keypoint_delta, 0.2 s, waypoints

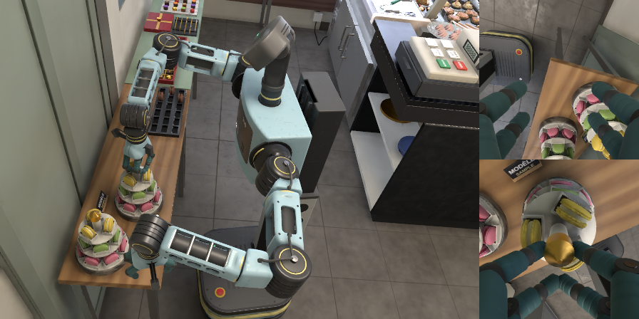R -209 999 868, 1 100 1, 45 -1 89, 19, tips 19 -18 130, 19 18 130, -19 5 127, -19 -6 127. L -120 962 509, -6 98 20, -96 0 -28, 63, tips 19 40 131, 19 -40 131, -19 -40 131, -19 40 131. Base. Camera 1203, 8 73 68, 99 -11 0

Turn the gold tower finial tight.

R498499498503499516498499483t500522490i500469483m500480488r500520488 L500500500t500500500i500500500m500500500r500500500 B500500500
